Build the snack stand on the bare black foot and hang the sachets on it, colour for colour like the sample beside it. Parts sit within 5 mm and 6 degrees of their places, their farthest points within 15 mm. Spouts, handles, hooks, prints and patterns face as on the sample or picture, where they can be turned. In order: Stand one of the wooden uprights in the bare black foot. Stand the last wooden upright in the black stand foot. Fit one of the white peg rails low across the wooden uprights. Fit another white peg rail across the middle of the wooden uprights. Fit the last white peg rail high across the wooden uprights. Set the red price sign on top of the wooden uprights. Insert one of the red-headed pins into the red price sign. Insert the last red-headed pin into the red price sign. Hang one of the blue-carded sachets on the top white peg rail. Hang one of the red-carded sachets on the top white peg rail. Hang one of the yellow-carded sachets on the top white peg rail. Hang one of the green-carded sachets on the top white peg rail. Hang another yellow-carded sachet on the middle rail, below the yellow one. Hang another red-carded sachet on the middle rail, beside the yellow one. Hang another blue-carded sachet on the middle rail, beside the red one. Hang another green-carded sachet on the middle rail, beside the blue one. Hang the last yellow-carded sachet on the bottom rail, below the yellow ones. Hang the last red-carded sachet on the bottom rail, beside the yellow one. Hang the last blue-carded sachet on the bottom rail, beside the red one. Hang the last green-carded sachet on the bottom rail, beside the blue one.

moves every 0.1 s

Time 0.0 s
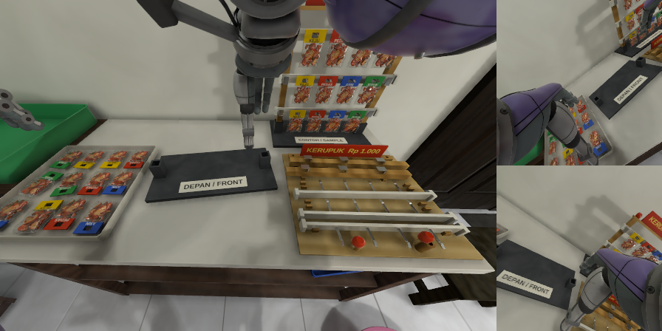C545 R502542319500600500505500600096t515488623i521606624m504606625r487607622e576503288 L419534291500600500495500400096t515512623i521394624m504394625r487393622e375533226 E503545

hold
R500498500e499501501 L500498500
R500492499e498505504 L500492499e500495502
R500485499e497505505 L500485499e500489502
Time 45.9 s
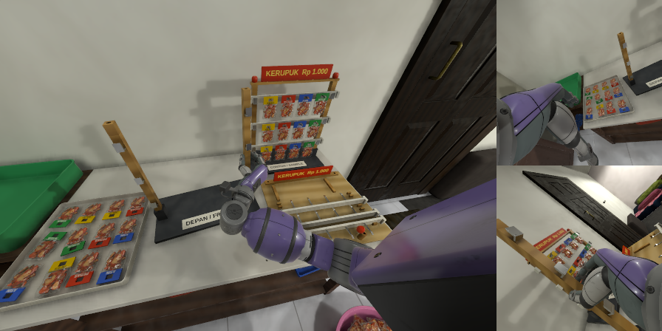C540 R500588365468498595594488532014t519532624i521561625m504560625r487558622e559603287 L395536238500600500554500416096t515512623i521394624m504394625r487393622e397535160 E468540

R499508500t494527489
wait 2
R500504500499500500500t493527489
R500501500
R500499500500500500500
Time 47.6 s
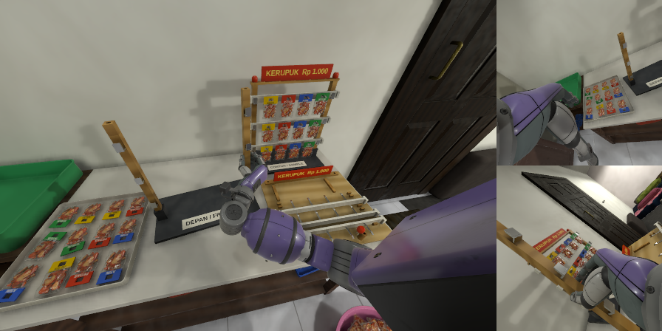C540 R500588365468497595594489532014t515531624i521561625m504559625r487558622e559603287 L395536238500600500554500416096t515512623i521394624m504394625r487393622e397535160 E468540

R500508500
R500510500
R500500500500500500500
R500499500499500500500
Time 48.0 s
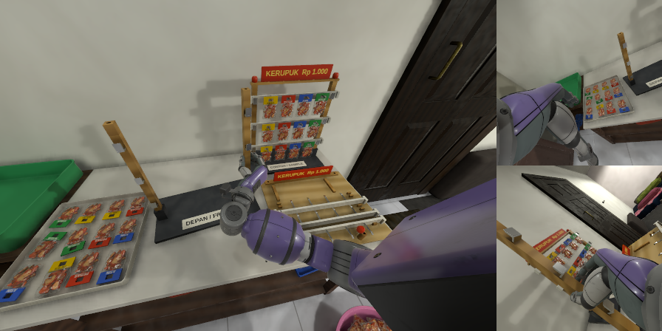C540 R500588365468496595594489532014t514531624i522561625m504559625r487558622e559603287 L395536238500600500554500416096t515512623i521394624m504394625r487393622e397535160 E468540

hold
R500500500
hold
Rt498528489r501495498
R500501500
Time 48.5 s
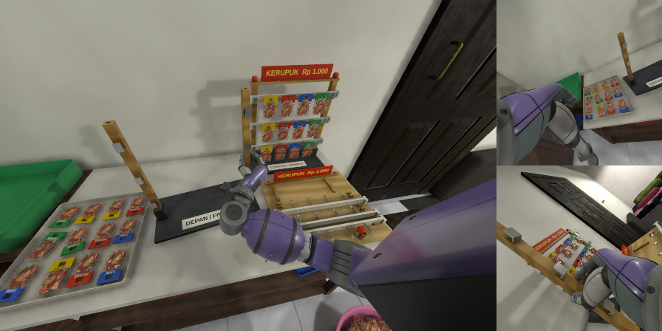C540 R500588365468497595594490532014t514531624i522560625m504559625r487558622e559603286 L395536238500600500554500416096t515512623i521394624m504394625r487393622e397535160 E468540

R500502499500498499500
R501504499500496500500
R502505500
R502505501
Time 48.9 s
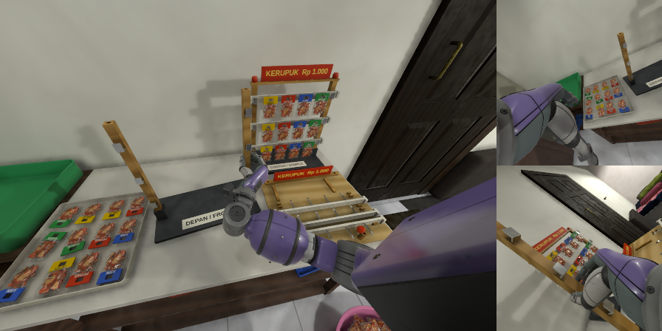C540 R500588365465496593593490535014t514531624i522560625m504559625r488558622e561603286 L395536238500600500554500416096t515512623i521394624m504394625r487393622e397535160 E468540

R500504501498504500500
R499504501498508500500
R498505501499506499500
R498505501
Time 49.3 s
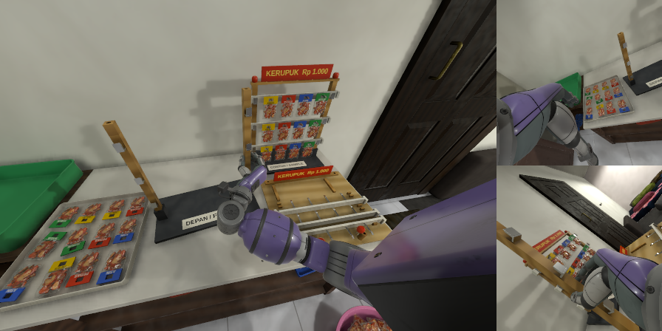C540 R500588365471496596595490528014t515531624i522561625m504560625r488558622e557604286 L395536238500600500554500416096t515512623i521394624m504394625r487393622e397535160 E468540

R500504500499497499500
R500504499499494499500
R501505498500495499500
R501505498501499500500t499528489r500496498
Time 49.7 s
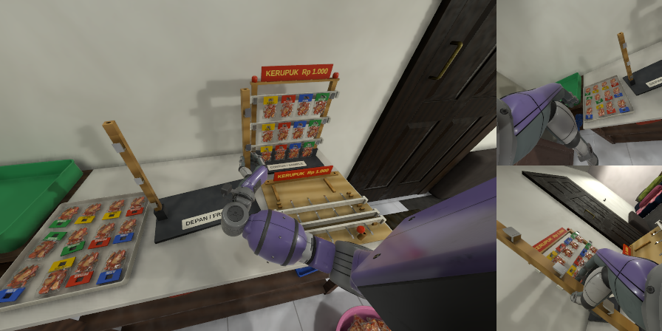C540 R500588365466496594594489534014t515531624i522561625m504559625r488558622e560603286 L395536238500600500554500416096t515512623i521394624m504394625r487393622e397535160 E468540

R501504500500501501500
R500504501499502501500
hold
hold
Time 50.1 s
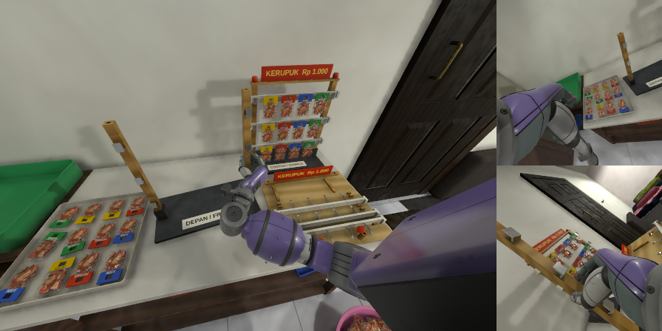C540 R500588365468495595594490532014t515531624i522561625m504560625r487558621e559603286 L395536238500600500554500416096t515512623i521394624m504394625r487393622e397535160 E468540

hold
R500505500
R501505499
R502505499500500501500
R502505501499500501500
R502505504497500501500
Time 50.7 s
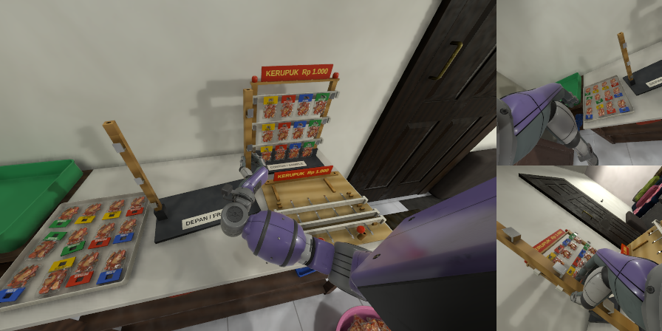C540 R500589365468495594594491532014t515531624i522561625m504560625r487558621e559603285 L395536238500600500554500416096t515512623i521394624m504394625r487393622e397535160 E468540

R500505504496500499500
R497505503497500497500
R496506500499500497500
R497506497501500498500
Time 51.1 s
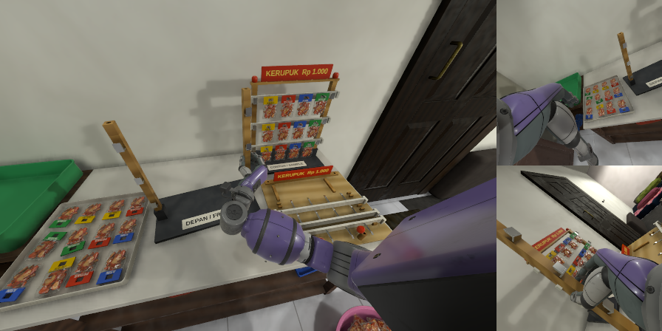C540 R500589365468497595594489532014t515531624i522561625m504560625r487558621e558603286 L395536238500600500554500416096t515512623i521394624m504394625r487393622e397535160 E468540

R500506496501500500500
R503506497501500502500
R504505501499500503500
R502505504496500501500
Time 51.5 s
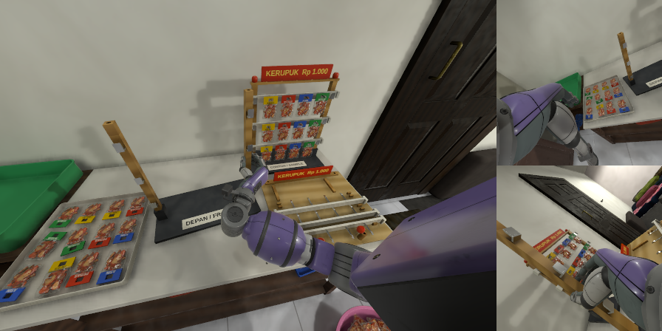C540 R501589365468495594594491532014t515531624i522561625m504560625r487558621e559604285 L395536238500600500554500416096t515512623i521394624m504394625r487393622e397535160 E468540

R499505504496500499500
R497505502497500498500
R496506499499500497500
R497506497501500498500
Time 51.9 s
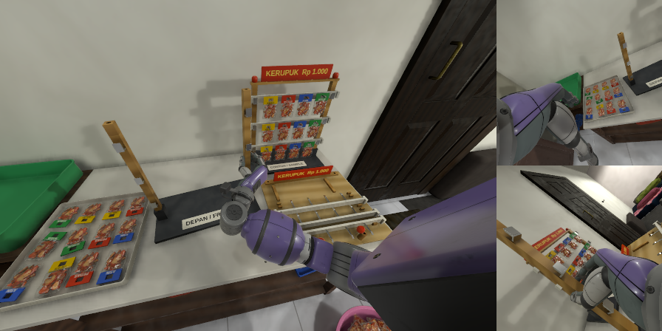C540 R499589365468497595594489532014t515531624i522561625m504560625r487558621e558604285 L395536238500600500554500416096t515512623i521394624m504394625r487393622e397535160 E468540

R500506497502500500500
R503506498501500502500
R504505501498500502500
R502505503496500501500
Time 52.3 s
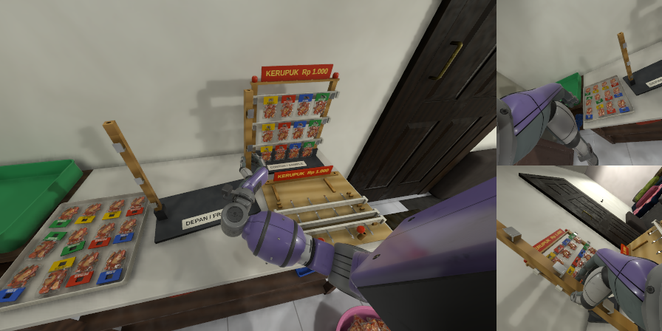C540 R501589365468496595594491532014t515531624i522561625m504560625r487558621e559604285 L395536238500600500554500416096t515512623i521394624m504394625r487393622e397535160 E468540

R499505504496500499500
R497505503497500498500
R498506500499500499500
R500506498501500500500
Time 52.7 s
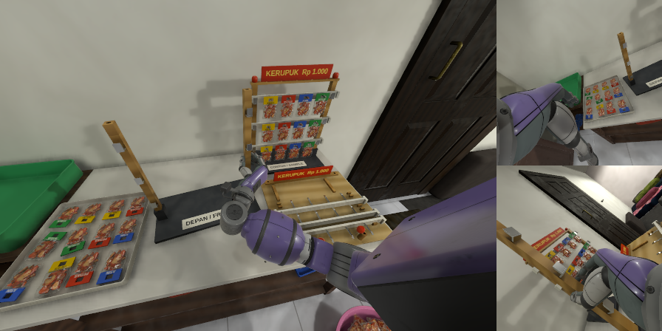C540 R500589365468497595594491532014t515531624i522561625m504560625r487558621e558604285 L395536238500600500554500416096t515512623i521394624m504394625r487393622e397535160 E468540

R500506498
Rt499528489i498484494m501491495r501497499
hold
hold
R499502500t498525490i499486495m500492496
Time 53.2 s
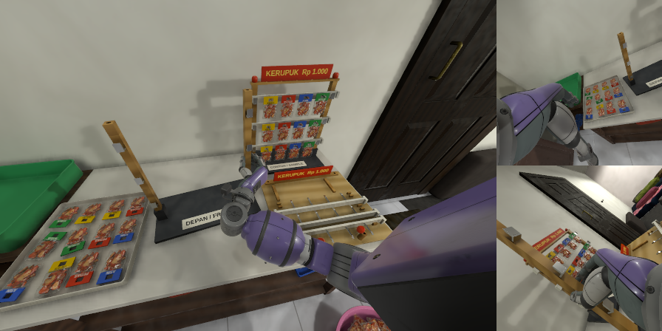C540 R500589365468496595594490532014t516531624i521561625m505560625r488559622e558604285 L395536238500600500554500416096t515512623i521394624m504394625r487393622e397535160 E468540

R499503499t497521493i499488496m500493497r500498499
Rt497517494i500490497
Rt497512496i500493498m500495498
R500504500t499504499i500497499m500498499r500499500
Rt500499500i499500500m500501500r500501500
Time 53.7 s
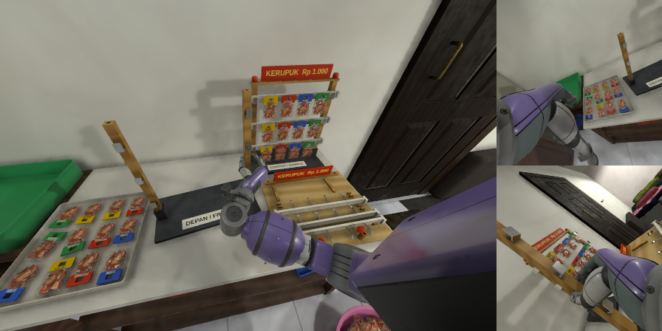C540 R500590365468497595594490532016t516530624i521562625m505561625r488559622e558604285 L395536238500600500554500416096t515512623i521394624m504394625r487393622e397535160 E468540

Ri500501500
Rt500499500i500502500m500502500r500502500
Rt500499500i500503500m500503500r500503500
Rt500495500i500506500m500506500r500507500
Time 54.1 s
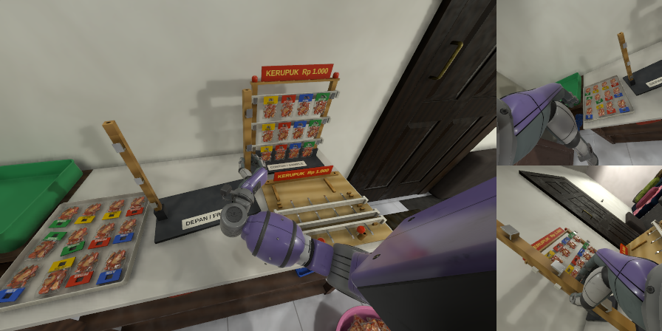C540 R500590365468497595594490532021t516528624i521565626m505563625r488562622e558604284 L395536238500600500554500416096t515512623i521394624m504394625r487393622e397535160 E468540

Rt499493500i500507500m500508500r500509500
Rm499507500r500509500
Rt499497500
hold
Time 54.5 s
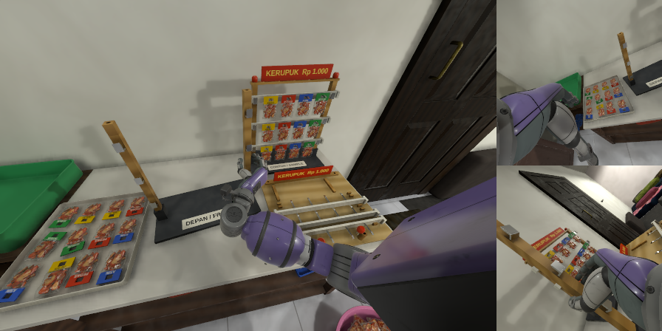C540 R500590365468497595594490532034t515522624i521571626m504571625r488572622e558604284 L395536238500600500554500416096t515512623i521394624m504394625r487393622e397535160 E468540

hold
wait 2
R500500498
R503500490
R506501481
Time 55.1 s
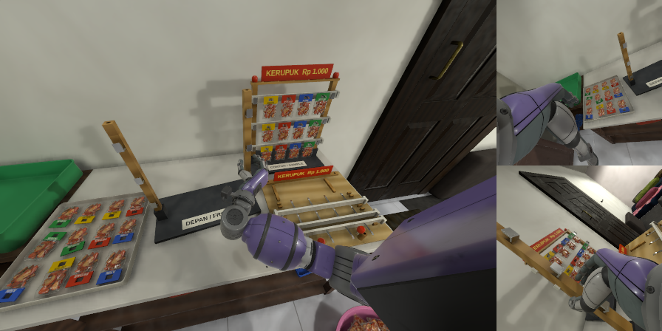C540 R501590362468497595594490532034t515522624i521571626m504571625r488572622e559604283 L395536238500600500554500416096t515512623i521394624m504394625r487393622e397535160 E468540

R510500473
R513498472498499498500t500503500i500497500m500497500r500497500
R521484486493494491500t500505500i500494500m500495500r500495500e538489499
R530470504488488483500t500505500m500495500r500495500e556472515
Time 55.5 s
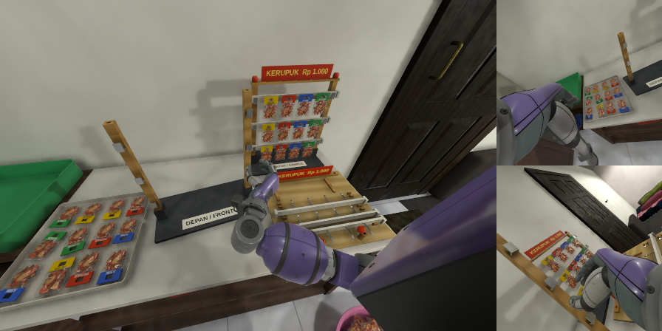C540 R508586354462507592591485538027t515525624i521567626m504568625r488568622e569604279 L395536238500600500554500416096t515512623i521394624m504394625r487393622e397535160 E468540

R530460519486484478500t500505500i500494500m500495500r500495500e560457528
R525456526484483477500t500504500i500494500m500495500r500495500e555445535
R517452528484482476500t500504500i500494500m500495500r500495500e546435539
R511451527483482475500t500504500i500494500m500495500r500495500e536429537
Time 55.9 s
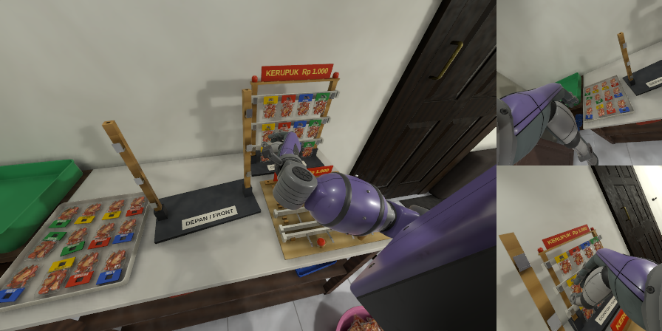C540 R517568364449542575569468565016t515530624i521560626m504562625r488563622e592581293 L395536238500600500554500416096t515512623i521394624m504394625r487393622e397535160 E468540

R506451522483483476500t500504500i500494500m500495500r500495500e524430532
R502447517483483476500t500504500i500494500m500495500r500495500
R499451511484484478500t500504500i500494500m500495500r500495500
R497455507485485480500t500504500i500495500m500494500r500495500
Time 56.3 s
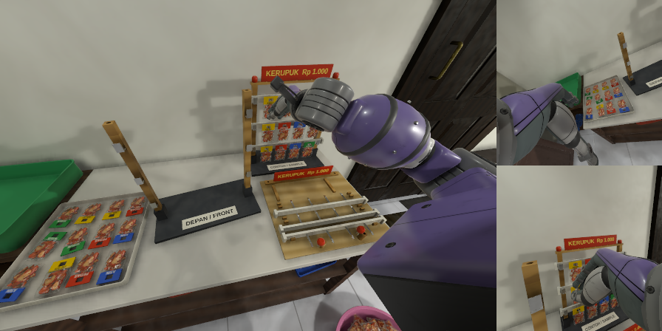C540 R518548370454573550540466585005t515535624i521553626m504556626r488556622e597556306 L395536238500600500554500416096t515512623i521394624m504394625r487393622e397535160 E468540

R495458506485485480500t500505500m500494500r500495500
R492459505486485481500t500505500r500495500
R489460504487486482500t500505500
R481460502486484479500t500505500
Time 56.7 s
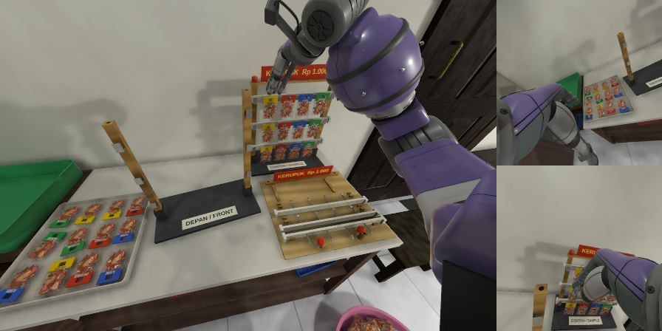C540 R515532371470592524512478597000t515540625i521551626m504551626r488551622e582547320 L395536238500600500554500416096t515512623i521394624m504394625r487393622e397535160 E468540

R472465499485483478500t500504499i500497499m500498499e445456528
R462475496485483478500t501506498i500495498e453449518
R459489494487485480500t500503499i500497499e458455510
R470502495492490486500t500503499i500497499e474474504
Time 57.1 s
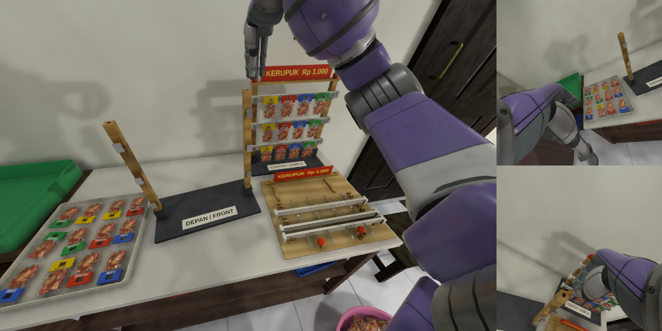C540 R500525368498600500485500599000t515541624i521551626m504550625r488551622e560528328 L395536238500600500554500416096t515512623i521394624m504394625r487393622e397535160 E468540

R486512497497495494500t500503499e496491500
R498510499e506499499
R501505500
hold
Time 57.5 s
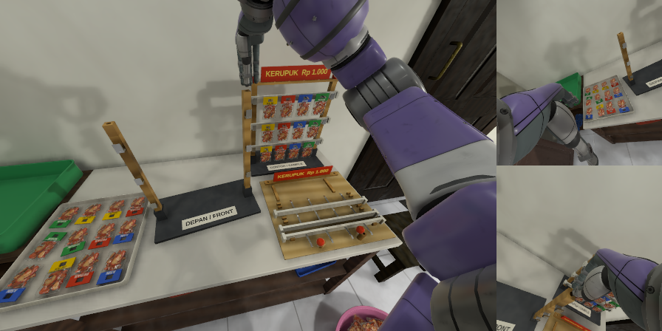C540 R499528368500600499483501599000t515541624i521551626m504550625r488551622e559526328 L395536238500600500554500416096t515512623i521394624m504394625r487393622e397535160 E468540

R499500500500500500500
hold
hold
hold
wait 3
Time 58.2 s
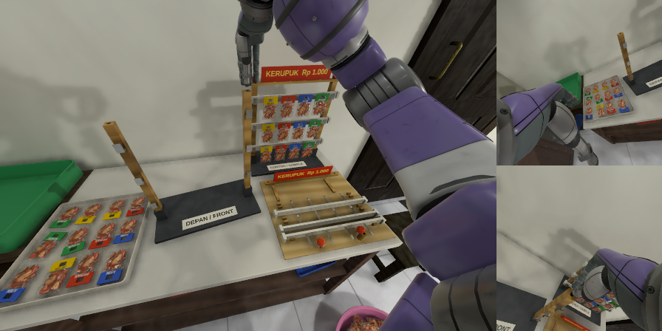C540 R499528368501600499483501599000t515541624i521551626m504550625r488551622e559527328 L395536238500600500554500416096t515512623i521394624m504394625r487393622e397535160 E468540

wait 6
R500503500
R499507499501500500500e506500499
R499509499e509499498
R500507500e506499499
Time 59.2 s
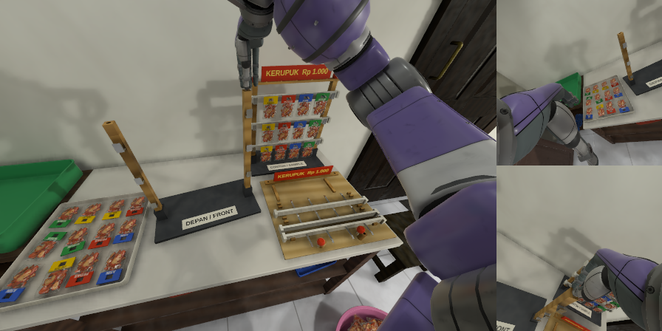C540 R498531367501600500483500599000t515541624i521551626m504550625r488551622e561526328 L395536238500600500554500416096t515512623i521394624m504394625r487393622e397535160 E468540

Re504499499
R500503500t501505498i499496498
Rt501509497i499493497m500498499
Rt501511496i499493497m500497499
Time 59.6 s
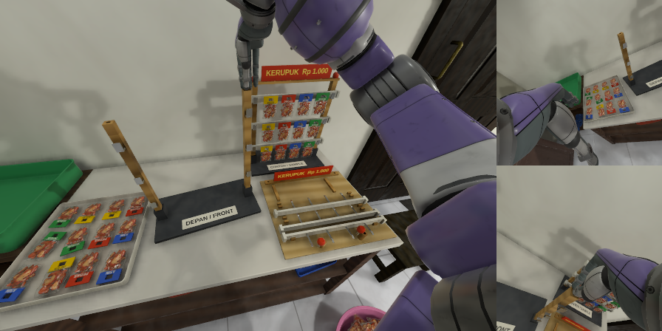C540 R498530367500600500483500599000t515542624i521551626m504549625r488551622e562525327 L395536238500600500554500416096t515512623i521394624m504394625r487393622e397535160 E468540

hold
R501506501t501505498i499492497r500496500
R501509501
R500511500
R499514501
